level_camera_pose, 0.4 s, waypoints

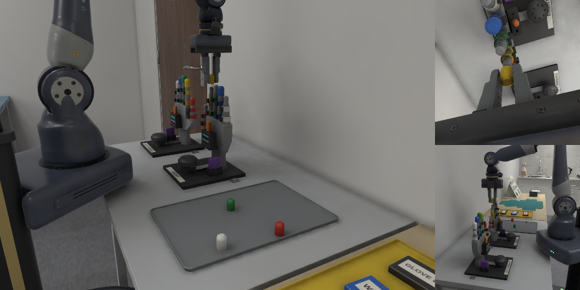R -19 91 930, 0 100 0, -89 0 -46, 18. Base. Camera 362, 0 30 95, 100 0 0
R495523482500600500411500454018 B500500500

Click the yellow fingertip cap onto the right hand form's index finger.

R495529482500600500411500454009
